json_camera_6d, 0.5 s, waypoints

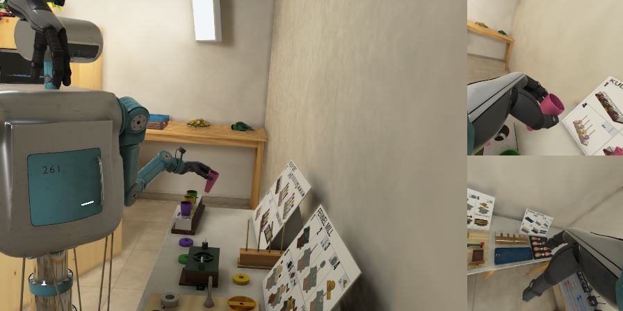R -326 -140 772, -7 97 22, 70 20 -68, 96, tips 15 -12 123, 21 106 124, 4 106 125. L -95 89 1857, 86 51 -6, -18 20 -96, 35, tips 15 -20 124, 22 -70 126, 5 -69 125. Base. Camera 662, 7 -97 -21
{"right": {"position": [-0.326, -0.140, 0.772], "rotation": [0.706, -0.104, 0.701, 0.705, 0.203, -0.680], "gripper": 0.096, "thumb": [0.015, -0.012, 0.123], "index": [0.021, 0.106, 0.124], "middle": [0.004, 0.106, 0.125]}, "left": {"position": [-0.095, 0.089, 1.857], "rotation": [0.480, -0.835, -0.270, -0.185, 0.204, -0.961], "gripper": 0.035, "thumb": [0.015, -0.020, 0.124], "index": [0.022, -0.070, 0.126], "middle": [0.005, -0.069, 0.125]}, "base": [0.000, 0.000, 0.000]}

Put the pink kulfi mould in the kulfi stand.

{"right": {"position": [-0.326, -0.140, 0.772], "rotation": [0.706, -0.103, 0.701, 0.705, 0.203, -0.680], "gripper": 0.096, "thumb": [0.015, -0.012, 0.123], "index": [0.021, 0.106, 0.124], "middle": [0.004, 0.106, 0.125]}, "left": {"position": [-0.169, 0.097, 1.890], "rotation": [0.217, -0.947, -0.236, -0.173, 0.201, -0.964], "gripper": 0.020, "thumb": [0.018, -0.042, 0.119], "index": [0.021, -0.055, 0.122], "middle": [0.004, -0.064, 0.123]}, "base": [0.000, 0.000, 0.000]}
